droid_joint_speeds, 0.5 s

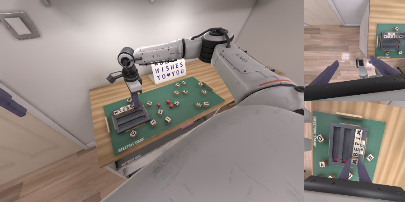R joints 95 38 -103 92 -86 80 -28, 499 -190 62, 0 0 -100, 99 -16 0, 25. L joints 124 41 -98 94 -63 102 -125, 440 199 297, 0 0 -100, 0 -100 0, 128. Torso joints 325. Base. Camera 134 -46 493, 55 -39 -74, -58 -82 0

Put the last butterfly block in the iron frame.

[-0.03, -0.03, -0.07, -0.02, -0.02, -0.09, 0.00, 0.69, 0.00, 0.00, 0.00, 0.00, 0.00, 0.00, 0.00, 0.00, 0.000, 0.000, 0.000, 0.000]
